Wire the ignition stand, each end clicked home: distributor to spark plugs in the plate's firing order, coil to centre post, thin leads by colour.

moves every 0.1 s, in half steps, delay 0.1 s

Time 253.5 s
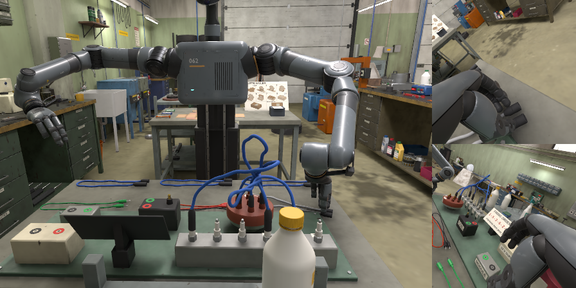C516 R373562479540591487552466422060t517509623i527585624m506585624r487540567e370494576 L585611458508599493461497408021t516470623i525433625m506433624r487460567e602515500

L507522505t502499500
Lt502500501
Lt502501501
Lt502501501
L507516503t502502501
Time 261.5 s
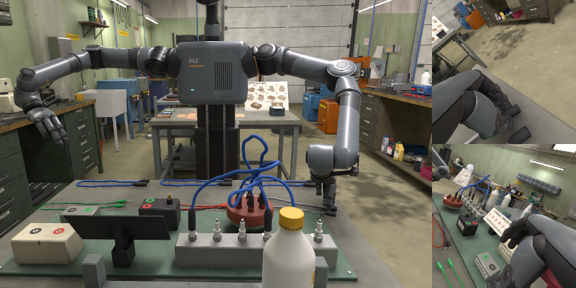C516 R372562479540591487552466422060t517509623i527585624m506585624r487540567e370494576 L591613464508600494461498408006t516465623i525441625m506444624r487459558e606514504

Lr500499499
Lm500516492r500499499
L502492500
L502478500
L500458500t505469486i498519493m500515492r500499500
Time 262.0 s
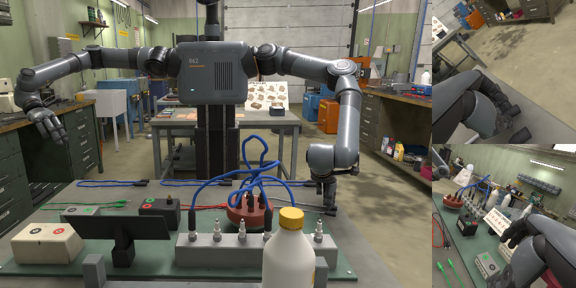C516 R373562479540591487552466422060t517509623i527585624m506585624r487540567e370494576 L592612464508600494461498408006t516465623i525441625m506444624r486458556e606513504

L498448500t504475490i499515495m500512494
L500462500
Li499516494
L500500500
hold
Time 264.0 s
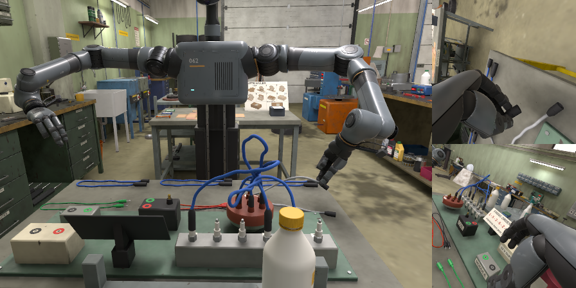C516 R373562479540591487552466422060t517509623i527585624m506585624r487540567e370494576 L585592465444581486477468408006t515465624i525441626m506444625r486457556e619501522

L479488506491496537500
L477488507491496537500
L475488507489494537500
L473488506489492537500
L471490506489492535500t505471488i499518493m500515492e505498515
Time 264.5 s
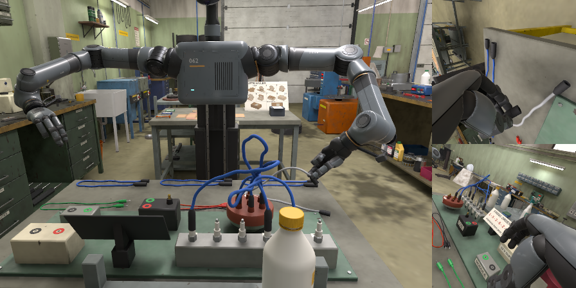C516 R373562479540591487552466421060t517509623i527585624m506585624r487540567e370494576 L578588467421557476495455411006t515465624i524442626m506444625r486457556e621501528

L468490505489492535500t505473489i499517493m500514493
L467490501487492535500
L463490500487492535500
L460488496489490533500
L454488493489486533500
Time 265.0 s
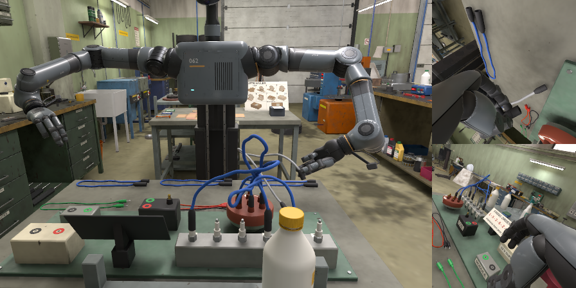C516 R373562479540591487552466421060t517509623i527585624m506585624r487540567e370494576 L568584467410526465517447417006t515465624i524442626m506444626r486457556e622503532

L449488488490484533500
L441488482494482532500t505471488m500515492
L435488473496478531500t505472489
L427488464503476526500t505471488
L425488456511474522500t506468486i498519492m500517491
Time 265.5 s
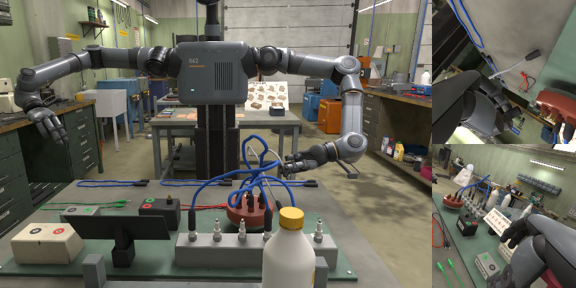C516 R373562479539591487552466422060t517509623i527585624m506585624r487540567e370494576 L553580461414497449546452425006t515465624i524442626m506444626r486457556e622511533

L429490452518474519500t507465483i498521491m500518490
L433494453524474515500t507463482m500519489e488528482
L442496457527478513500e488524480
L451498463529480512500t507464482
L460500467529482512500
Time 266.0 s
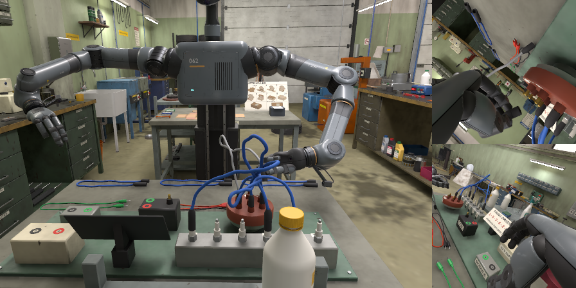C516 R372562479539591487552466421060t517509623i527585624m506585624r487540567e370494576 L535578448428497430568474431005t514464623i524442626m506443626r486457556e619520529

L465502470531482512500
L470504474531484514500t507467484i498520491m500518490
L472504475528484515500t506474489i499517493m500515492
L479506476521488512500
L481508479514492507500t506472488m500516492
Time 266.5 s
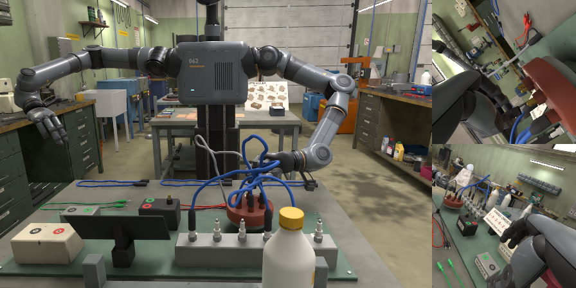C516 R373562479539591487552466421060t517509623i527585624m506585624r487540567e370494576 L527580440440509421580502440005t514464623i524442626m506443626r486457556e615527526

L489504488t505473489m500515492
L497502496
L502500500500500500500t506471488m500516491
Lt506468486i498519492m500518490
Lt507465483i498521491m500519489
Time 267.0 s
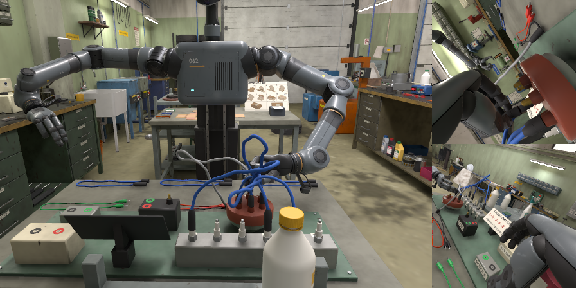C516 R373562479539591487552466421060t517509623i527585624m506585624r487540567e370494576 L525581437441511420581506442005t514464623i524442626m506443626r486457556e613529525

Lt507464482i498522490m500520488
hold
hold
L500500500500500502500
hold
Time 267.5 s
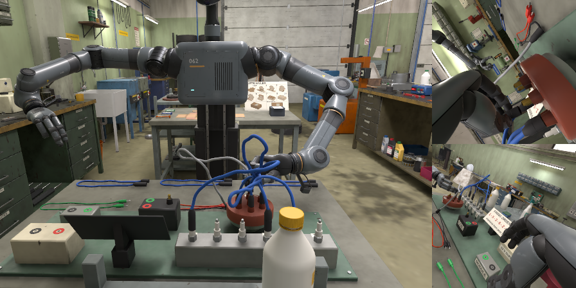C516 R373562479540591487552466422060t517509623i527585624m506585624r487540567e370494576 L525581437441511420581506442005t514464623i524442626m506443626r486457556e613529525

hold
L500502502505500503500t507467485i498520492m500519490
L500504502508500507500t508464482i498522490m500520488
L500506500510500508500t507466484i498520491m500519489
L500506500510498508500t506473489i499517493m500516492
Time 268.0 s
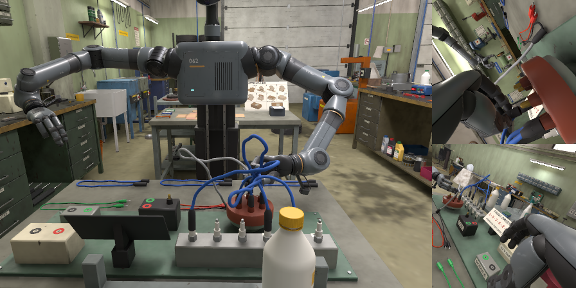C516 R373562479540591487552466422060t517509623i527585624m506585624r487540567e370494576 L525582437441512420581511442005t514464623i524442626m506443626r486457556e613530524

L500506500511498506500
L500506500509500506500
L500506500505500505500
L498508500
L500510500
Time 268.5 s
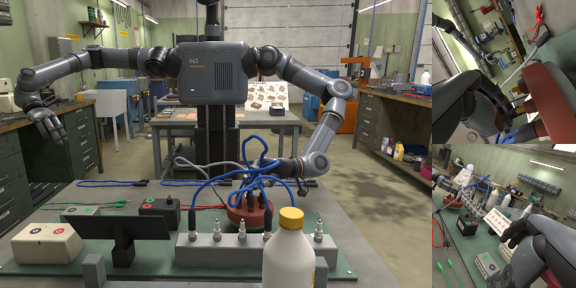C516 R373562479539591487552466421060t517509623i527585624m506585624r487540567e370494576 L525584437441515421580519444005t514465624i524442626m506443626r486457556e612531524

L502512500
hold
L500504500
Lt506469487i498519493m500517491
Lt507466484i498520491m500519489
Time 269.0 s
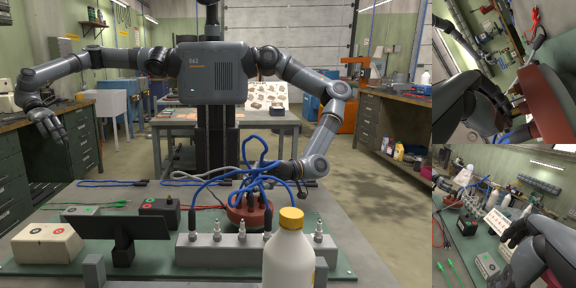C516 R373562479540591487552466422060t517509623i527585624m506585624r487540567e370494576 L525585437441515421580519444005t514465624i524442626m506443626r486457556e611532524

Lt508463482i498522490m500521488
hold
hold
L500502500
hold
L502510500502500500500
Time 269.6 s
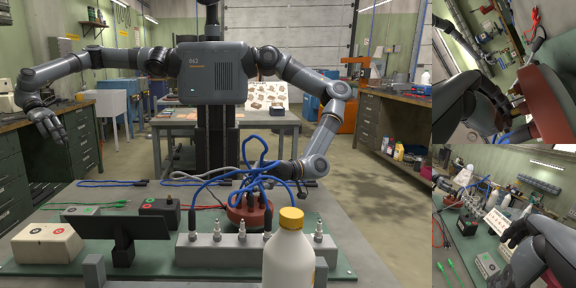C516 R373562479540591487552466422060t517509623i527585624m506585624r487540567e370494576 L525585437441515421580519444005t514464623i524443626m506443626r486457556e611532524

L502522502504498497500
L504530501504498497500
L506534501505498497500
L508534498
hold
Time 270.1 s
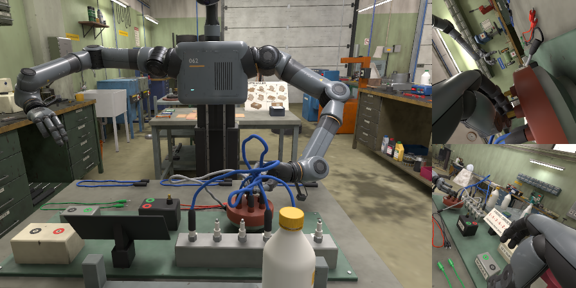C516 R372562479540591487552466422060t517509623i527585624m506585624r487540567e370494576 L525588438441516421581520444004t512463623i524443626m506442627r486457556e610534523

L508528498
hold
hold
hold
hold
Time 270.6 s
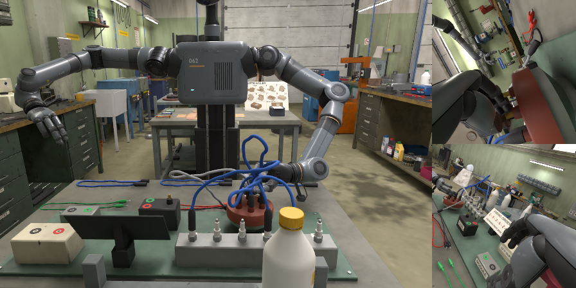C516 R372562479540591487552466422060t517509623i527585624m506585624r487540567e370494576 L525588438441515421580520444004t511463623i524443626m506442627r486457556e610534523

hold
hold
hold
hold
hold
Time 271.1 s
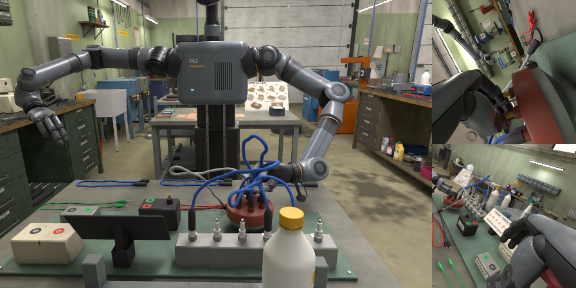C516 R372562479540591487552466422060t517509623i527585624m506585624r487540567e370494576 L525588438441515421580520444004t511463623i524443626m506442627r486457556e610534523

hold
hold
L505520497504500497500
L504512497
L502506498502500498500
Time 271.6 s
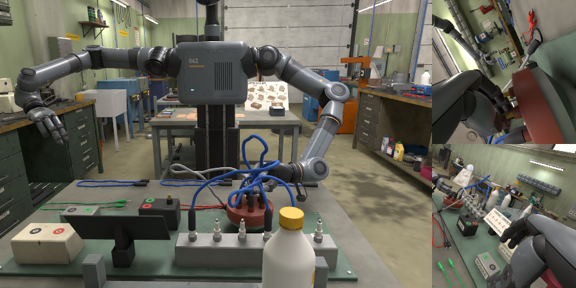C516 R372562479540591487552466422060t517509623i527585624m506585624r487540567e370494576 L525588438441515421580520444004t512463623i524443626m506442627r486457556e610534523

L500500498500500498500e502492498
L499496496500500500500e501492496
L499494496
Lt508467485i498520491m500520489
Lt509464482i498522490m500522488
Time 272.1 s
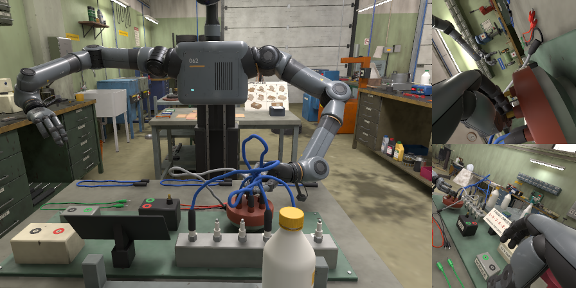C516 R373562478539591487552466422060t517509623i527585624m506585624r487540567e370494576 L525587438441515421580520444004t513463623i524443626m506443626r486457556e611533523

hold
hold
hold
L500502498t508468485i498519491m500519489r500501501
L502508498500500500500t506483493i499507496m500508494r500502504
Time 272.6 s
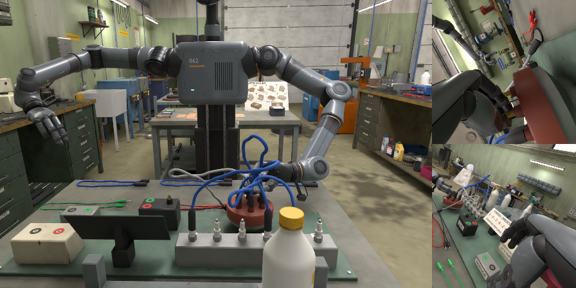C516 R373562479539591487552466422060t517509623i527585624m506585624r487540567e370494576 L525587438441516421580520444004t513463623i524443626m506443626r486457556e611533523

L502504498t504502499i501493500m500495498r500501505
L502500500t504509500i501490500m500491498r500502507
L506494509t504510501i501492499r500502507
L514488519t503510501r500501505
L526476535t501504500i500499499r500500503
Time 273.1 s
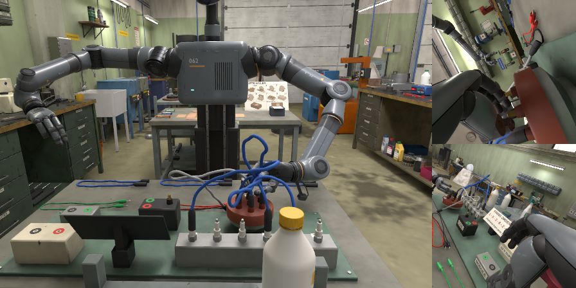C516 R373562478540591487552466421060t517509623i527585624m506585624r487540567e370494576 L526587439441516421580520444021t517471623i525434625m506434624r487460565e611532524

L535466550t499500500
L540460553i500501500m500501500
L537462550t499499500
L523476530
L508492511
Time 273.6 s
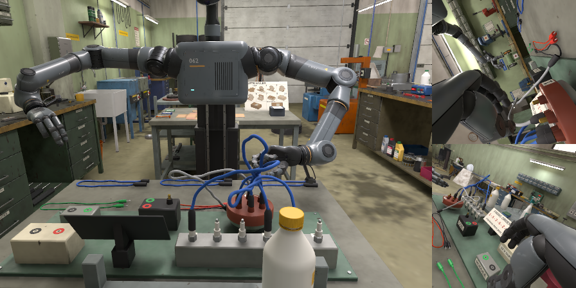C516 R373562479540591487552466422060t517509623i527585624m506585624r487540567e370494576 L535577451441516421580519444022t517473623i525434624m506434624r487460567e620521534

hold
hold
L507492515501496496500t500501500i500499500m500499500
L513484534506494489500
L500492541510492481500
